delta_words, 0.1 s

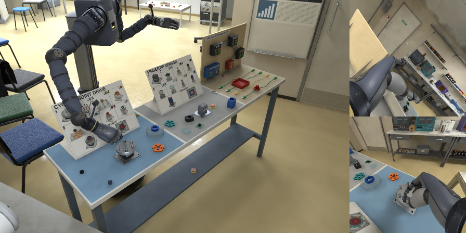R -277 843 1074, 30 80 51, 86 -1 -51, 1, tips 16 35 124, 16 59 125, 7 44 70, -10 41 62, -21 40 56. L -31 498 1868, 29 7 -96, -96 6 -28, 96, tips 15 12 123, 21 -106 124, 4 -106 125, -13 -107 122, -28 -104 102. Base. Camera 963, 1 56 83, 100 -1 0

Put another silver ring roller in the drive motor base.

R left 3 down 12 near 4 tipaway 0 close 1t500504499i501498499m500500500r500500500l500500500 L right 0 B500500500
